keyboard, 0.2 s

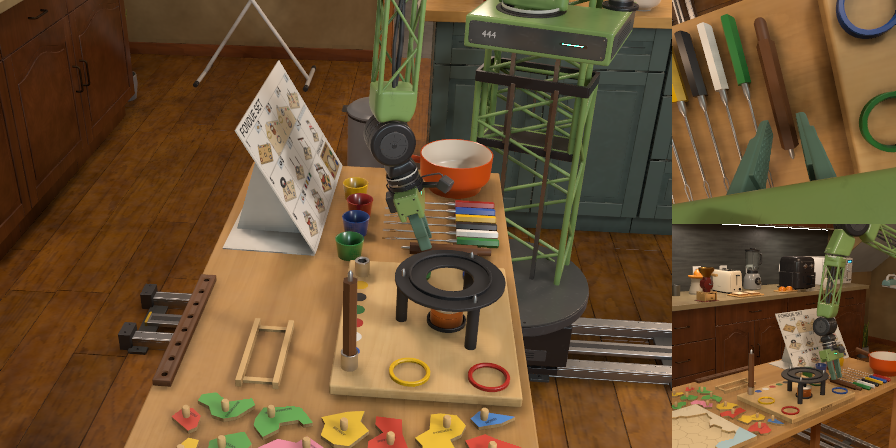R 184 862 1468, 34 94 -3, -10 0 -99, 31. Base. Camera 885, 0 49 87, 100 0 0

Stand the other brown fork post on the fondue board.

> d4 f11
